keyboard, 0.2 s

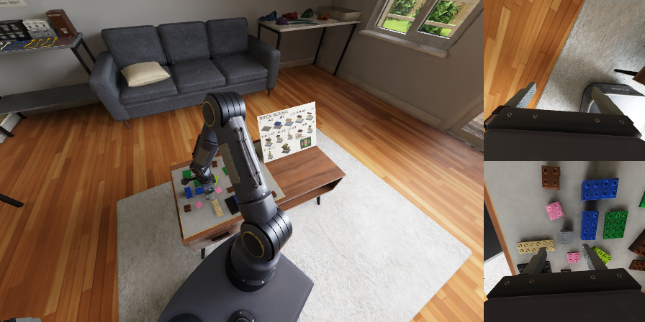R -170 747 413, 0 100 0, -44 0 90, 70. L -626 646 -107, 0 100 0, 66 0 75, 110. Base. Head -49 50. Camera 1244, 0 77 64, 100 0 0

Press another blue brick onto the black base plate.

R> a51 f2 w10
